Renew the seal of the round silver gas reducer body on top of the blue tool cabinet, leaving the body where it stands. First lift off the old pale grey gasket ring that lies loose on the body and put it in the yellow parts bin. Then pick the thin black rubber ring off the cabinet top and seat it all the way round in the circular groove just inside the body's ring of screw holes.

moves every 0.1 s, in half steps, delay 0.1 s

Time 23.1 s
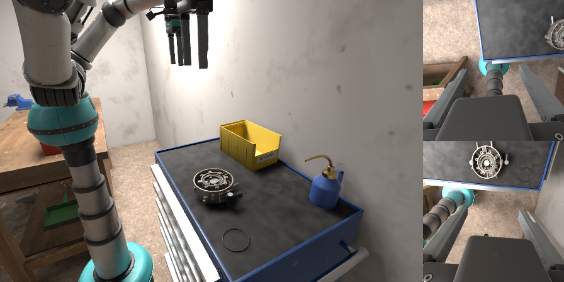C525 R489517380501600500546500411080e434483348 L464523467499600500546501411080e403478491

hold
R500502498
R501506488500506500500
R504516472500514500500
R504526456502522500500
R505540441502528500500
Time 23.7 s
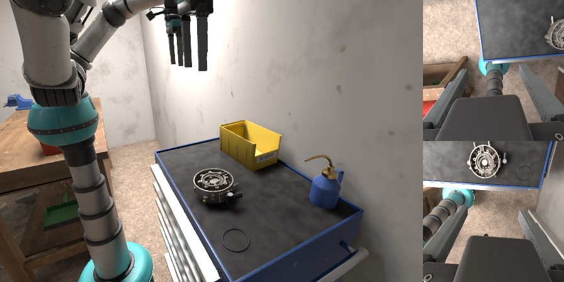C525 R489520375501600501538501407080e434486344 L464523467499600500546501411080e403478491

R505556433502534502500
R503572432502538504500
R503588436504540504500
R502602446502542506500
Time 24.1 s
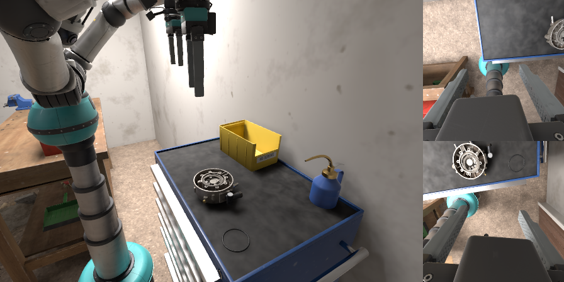C525 R490533362500600503514503401080e432498333 L464523467499600500546501411080e403478491

R503616460501542508500
R504626480501540508500e510592473
R506628505499534508500e517598485
R508622527496528506500e528594498
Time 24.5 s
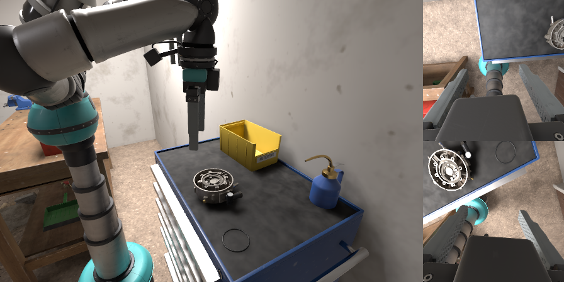C525 R491562355495600506481505402080e434519327 L464523467499600500546501411080e403478491

R512610545496522504500e529584510
R513594559496516502500e534572519 Le502500500
R512582569494510498500e536564527
R514564577494506494500e535554531
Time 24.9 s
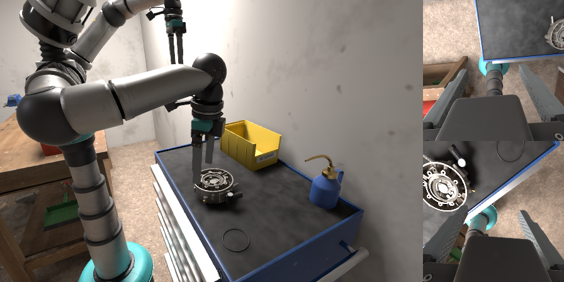C525 R493581365493600504469502405080e441535331 L464523467499600500546501411080e403478491

R512552577496504494500e535542533
R514536569498502494500e531528532
R511526559497500492500e526524530
R508518546e518514521
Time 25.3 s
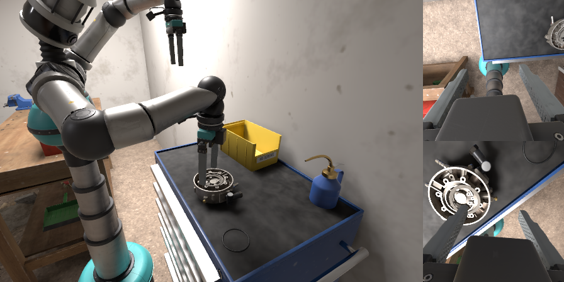C525 R496592381497600501466500406080e448543338 L464523467499600500546501411080e403478491

R502512530500498496500
R501504514
hold
hold
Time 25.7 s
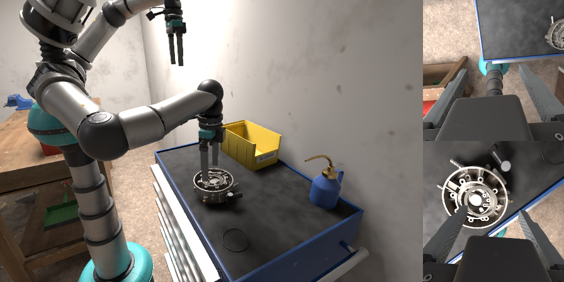C525 R497594386500600500467500406080e449544340 L464523467499600500546501411080e403478491

R498514498500500500460
R498528496500500500460
R496534496500500500461
R496534496
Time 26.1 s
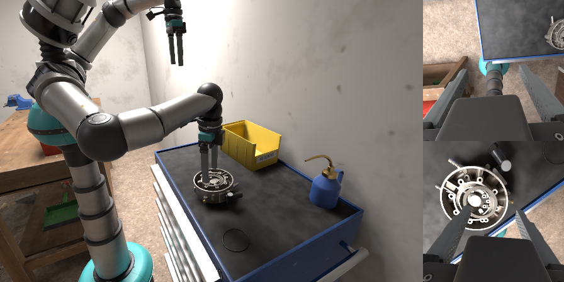C525 R496599386500600500467500406057e448545339 L464523467499600500546501411080e403478491

R496534498
R500532498
R500528500
R500520500
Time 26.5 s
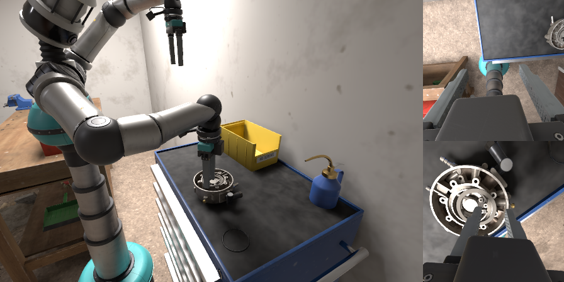C525 R496605385500600500467500406036e448546339 L464523467499600500546501411080e403478491

R498510500
hold
hold
R500502500
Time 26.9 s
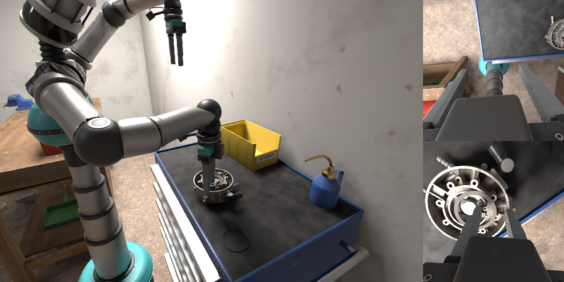C525 R496606386500600500467500406036e448546339 L464523467499600500546501411080e403478491

R500500500500500500464
hold
hold
hold
R500498502
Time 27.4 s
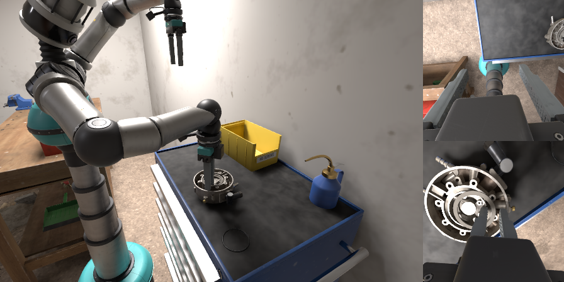C525 R496606386500600500467500406013e448546339 L464523467499600500546501411080e403478491

hold
hold
hold
hold
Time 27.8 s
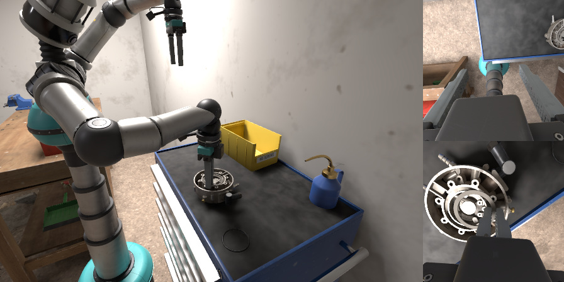C525 R496606386500600500467500406006e447546339 L464523467499600500546501411080e403478491

R502476502
R505452508
R516438527500496498500
R530438550502490494500
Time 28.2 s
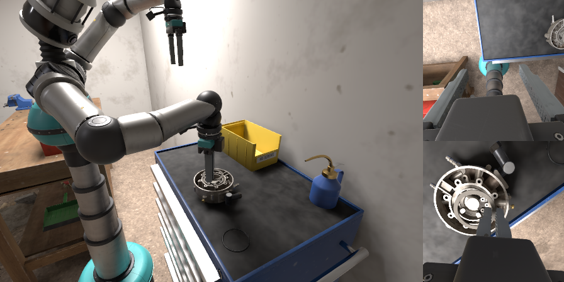C525 R497598388501600500468501405006e450546341 L464523467499600500546501411080e403478491

R546450573505478488500
R557468586507468483500
R560476592506462477500
R562478593506458473500
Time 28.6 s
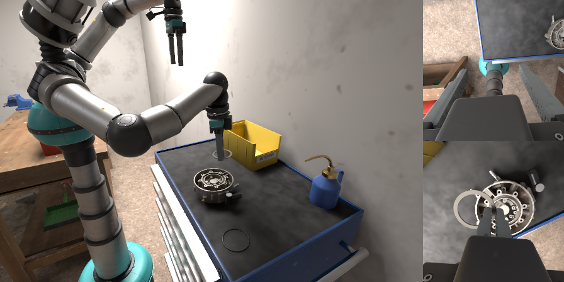C525 R509589405512599506490507401006e459548354 L464523467499600501546501411080e403478491

R562478593504456472500
R562478593504456470500
R560478594501456468500
R560478594499458468500
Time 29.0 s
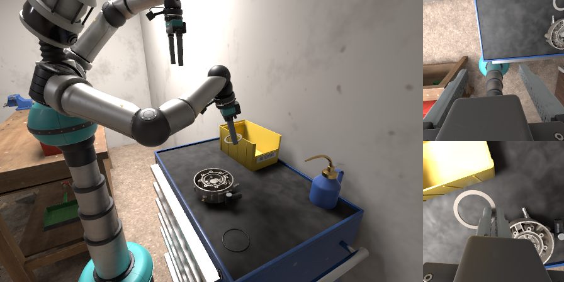C525 R522584426530594515524507403006e464548367 L464523467499600501546501411080e403478491

R562478593498462470500
R562482593498466474500
R559500588498476480500
R554526578499486486500
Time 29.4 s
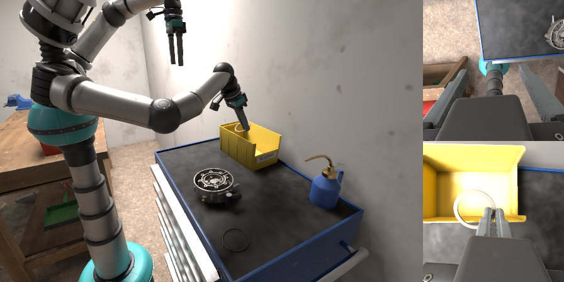C525 R537582448543588522548498413006e468546383 L464523467500600501546501411080e403478491

R545558557
R535582533500498496500
R525590516
R519580509
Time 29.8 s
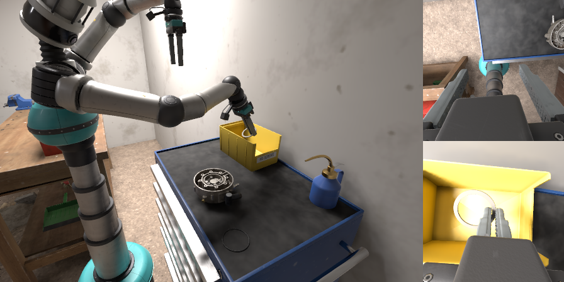C525 R543596454545587522550496414006e468549395 L464523467499600501546501411080e403478491

R514570505
R512556505
R508544503
R506532504
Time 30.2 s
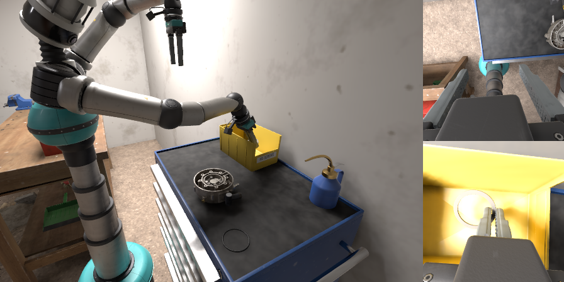C525 R546609456545586522550496413006e466552401 L464523467499600500546501411080e403478491

hold
R500504502500500502500
hold
R500500500500500500500
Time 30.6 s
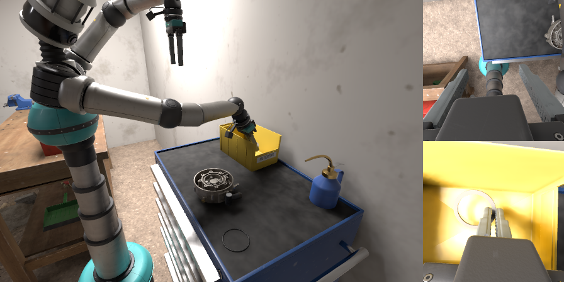C525 R547610456544587522550497413006e466552403 L464523467499600500546501411080e403478491

hold
hold
R500500500500500500516
hold
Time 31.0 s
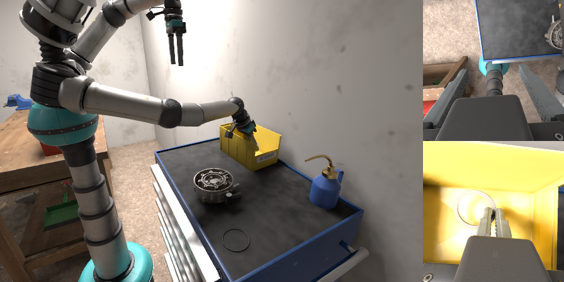C525 R547610456545587522550497413015e466553403 L464523467499600500546501411080e403478491

hold
hold
hold
hold
R494476496
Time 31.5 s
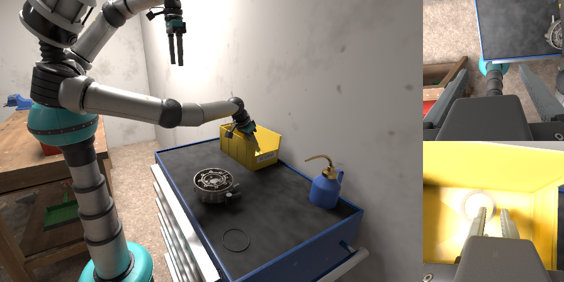C525 R547610456545587522550497413022e466553403 L464523467499600500546501411080e403478491

R489450493e505498467
R485426489
R479412488
R476402482
